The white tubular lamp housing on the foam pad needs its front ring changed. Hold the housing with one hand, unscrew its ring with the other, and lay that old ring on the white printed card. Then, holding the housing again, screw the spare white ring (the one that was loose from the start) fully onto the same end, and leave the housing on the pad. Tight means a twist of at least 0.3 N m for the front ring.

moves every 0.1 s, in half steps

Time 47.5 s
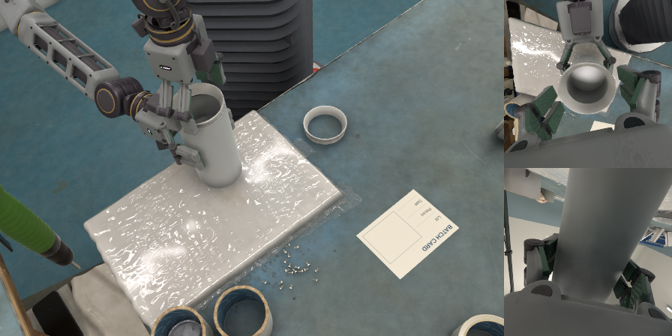C557 R463659368584500445555500584089e347632469 L463632370500600500544500590099e552566417

L502498502500584500500
L500498504500584502500
L502498504500584502500e498516494
L502498502500586500500
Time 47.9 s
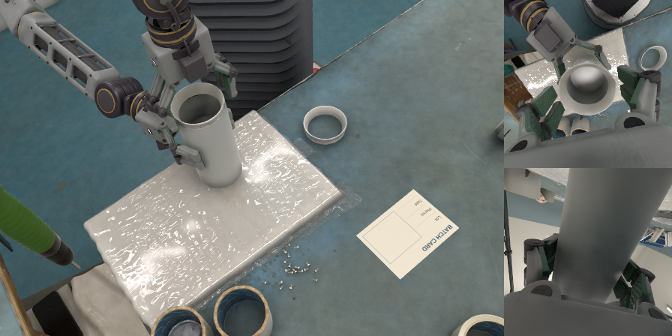C557 R463659368584500445555500584089e347632469 L463632370500600501583500555099e553571416

L502496502498586500500
L502498502500584500500e496516494
L502498502500584500500
L502496502500584500500
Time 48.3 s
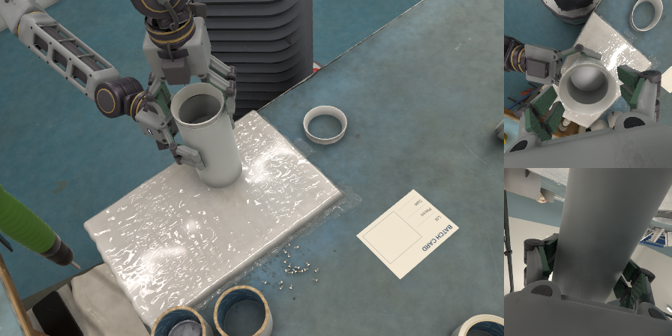C557 R463659368584500445555500584089e347632469 L463632370500600500599500489099e554574415

L502498504500584500500e496512496
L502498502500584500500
L500496502500584502500
L502498502500584502500e496514496
